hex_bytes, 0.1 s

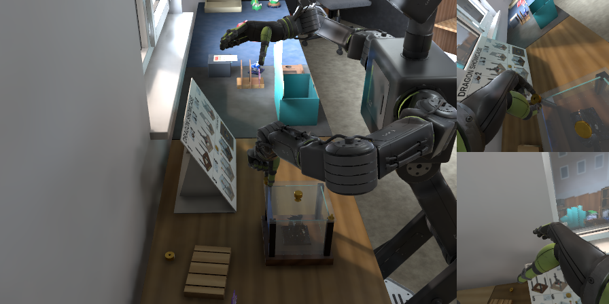R 28 477 1237, -50 47 -72, -86 -35 37, 96, tips 15 -12 123, 21 106 124, 4 106 125, -13 107 122, -28 104 102. L 93 781 1068, 0 100 0, 15 0 -99, 12, tips 16 -28 124, 15 -66 125, 7 -44 70, -10 -41 63, -22 -40 57. Camera 1754, -1 54 84, 100 2 0

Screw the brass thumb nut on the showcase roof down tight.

800800800800800800000800800800800800800800800800800800800800800800800800800800800800FFF7EB7E27F68098257F6800800800800800800800800800
